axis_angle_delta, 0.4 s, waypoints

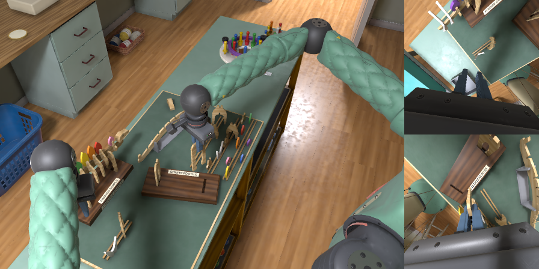R 652 147 182, 0 -4 -100, 100 0 0, 6. L 627 565 276, 0 0 -100, -46 -89 0, 20. Camera 77 653 1069, 50 -46 -73, -67 -74 0

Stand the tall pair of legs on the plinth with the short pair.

right position: -3.9 1.7 -0.1; rotation: -0.05 0.00 1.00 26.8; gripper: 0.0
left position: 0.0 0.0 0.0
